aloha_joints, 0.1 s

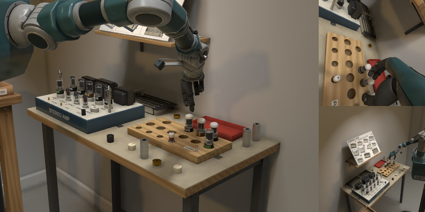R joints 38 110 -66 110 118 -24 -45, 385 -468 955, 7 -13 -99, 89 46 0, 42, tips 15 18 124, 24 75 125, 7 74 125, -10 40 66, -22 39 60. Torso joints 728. Base. Camera -825 -877 1361, 87 38 -31, 40 -92 1
[0.655, 1.916, -1.155, 1.924, 2.060, -0.425, -0.783, 0.43, 0.015, 0.018, 0.124, 0.024, 0.075, 0.125, 0.007, 0.074, 0.125, -0.010, 0.040, 0.066, -0.022, 0.039, 0.060, 0.728, 0.000, 0.000, 0.000]

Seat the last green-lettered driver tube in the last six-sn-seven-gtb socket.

[0.816, 1.896, -1.337, 1.782, 2.261, -0.496, -1.125, 0.43, 0.015, 0.018, 0.124, 0.024, 0.075, 0.125, 0.007, 0.075, 0.125, -0.010, 0.040, 0.066, -0.021, 0.039, 0.059, 0.728, 0.000, 0.000, 0.000]
